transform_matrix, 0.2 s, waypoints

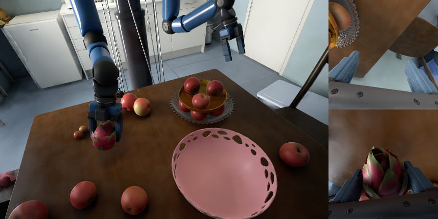R 564 -232 85, 25 -27 -93, 41 90 -15, 82. L 382 388 195, 39 16 -90, -39 92 0, 94. Base. Camera 1023 -126 544, -74 18 -65, 29 95 -6
right matrix: -0.876 0.413 0.248 0.564 0.348 0.899 -0.266 -0.232 -0.332 -0.147 -0.932 0.085; gripper: 0.082
left matrix: -0.834 -0.388 0.393 0.382 -0.351 0.922 0.164 0.388 -0.426 -0.001 -0.905 0.195; gripper: 0.094
base: 0.000 0.000 0.000

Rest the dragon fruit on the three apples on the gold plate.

right matrix: -0.876 0.413 0.250 0.564 0.348 0.899 -0.265 -0.232 -0.334 -0.145 -0.931 0.087; gripper: 0.079
